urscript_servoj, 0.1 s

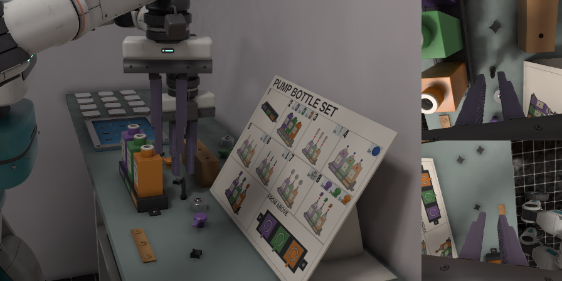R joints 127 65 -105 110 -69 102 -37, 390 -320 229, 0 0 -100, -99 14 0, 21. L joints 102 2 -105 80 -75 78 -2, 448 -46 73, 0 0 -100, 98 22 0, 21. Torso joints 327. Base. Camera 307 -1092 509, 18 93 -33, 98 -18 2
servoj([2.2208, 1.1341, -1.8371, 1.9218, -1.2065, 1.7851, -0.6437]) # right
rq_move(213) # right
servoj([1.7791, 0.0372, -1.8378, 1.4034, -1.3133, 1.3568, -0.0383]) # left
rq_move(212) # left
set_torso([0.327])
set_base([0.000, 0.000, 0.0000])

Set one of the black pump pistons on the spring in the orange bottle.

servoj([2.2202, 1.1336, -1.8372, 1.9207, -1.2064, 1.7849, -0.6441]) # right
servoj([1.7634, 0.0335, -1.8478, 1.3980, -1.3255, 1.3428, -0.0386]) # left
